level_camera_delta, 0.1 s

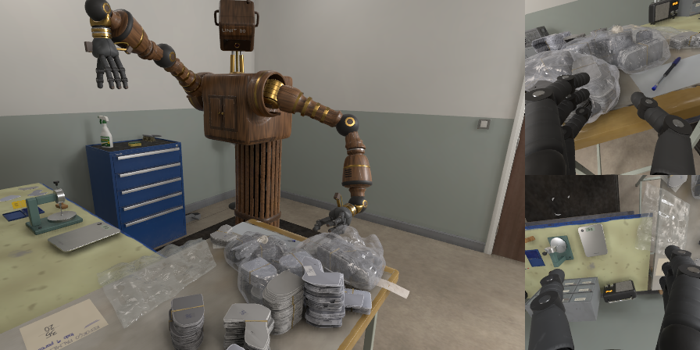R -534 -18 1102, 1 100 3, 76 1 -65, 126, tips 0 -75 145, 23 74 147, 0 74 147, -23 74 147. L 231 486 1028, -73 17 -66, -61 28 74, 55, tips 0 34 145, 23 -37 147, 0 -38 147, -23 -23 148. Camera 547, 0 26 96, 100 -1 0

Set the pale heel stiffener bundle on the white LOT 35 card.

R500500500500500500500 L502499505500504499499t500500500i500500500m500501500r500504500
